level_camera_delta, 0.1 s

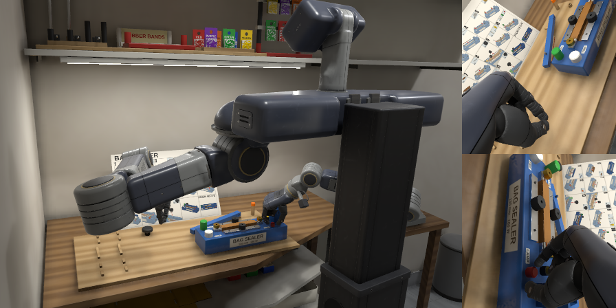R 169 569 1266, 3 94 34, -100 0 9, 12, tips 15 27 125, 15 66 125, 6 43 73, -10 41 65, -21 40 59. L -189 477 1060, 0 100 0, -25 0 -97, 0, tips 14 -39 124, 17 -50 125, 7 -44 68, -10 -41 61, -22 -40 55. Base. Camera 657, 1 25 97, 100 -3 0

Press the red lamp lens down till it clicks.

R500487500499500500492t500505500i500495500m500500500r500499502l500500500 L500500500t501496499i500502499m500500500r500500500l500500500 B500500500
